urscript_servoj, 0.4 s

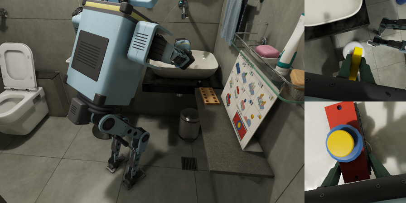R joints 90 1 -59 56 43 -82 27, 656 -21 -8, 25 8 -97, 30 -95 0, 64. L joints 124 75 -65 130 117 -98 -20, 352 286 276, 3 -26 -96, -99 -16 1, 21. Torso joints 380. Base. Camera -553 -804 603, 61 55 -57, 67 -74 1
servoj([1.5694, 0.0260, -1.0260, 0.9717, 0.7449, -1.4255, 0.4635]) # right
rq_move(108) # right
servoj([2.1612, 1.3161, -1.1322, 2.2690, 2.0484, -1.7026, -0.3490]) # left
rq_move(207) # left
set_torso([0.380])
set_base([0.000, 0.000, 0.0000])

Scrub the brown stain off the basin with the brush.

servoj([1.5440, 0.0223, -1.0380, 1.0170, 0.7252, -1.4418, 0.5081]) # right
rq_move(130) # right
servoj([2.1622, 1.3156, -1.1313, 2.2670, 2.0498, -1.7039, -0.3495]) # left
rq_move(255) # left
set_base([0.000, 0.000, -0.0002])
